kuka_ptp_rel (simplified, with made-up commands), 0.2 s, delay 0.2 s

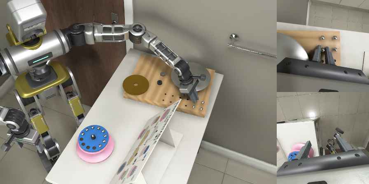R joints 127 42 -125 102 -65 78 96, 443 -210 172, 0 0 -100, -74 -67 0, 82. L joints 89 64 -105 53 90 -50 19, 560 600 51, 43 22 -88, 45 -89 0, 15. Torso joints 408. Base. Camera 1226 -179 1307, -53 34 -77, 55 84 -1

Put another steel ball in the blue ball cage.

R: PTP_REL {A1 0.60, A2 -0.36, A3 -0.92, A4 -0.07, A5 0.53, A6 -0.54, A7 9.85}
L: PTP_REL {A1 4.07, A2 3.26, A3 -0.05, A4 10.23, A5 -5.17, A6 -4.59, A7 7.63}
L: GRIP(9.6)
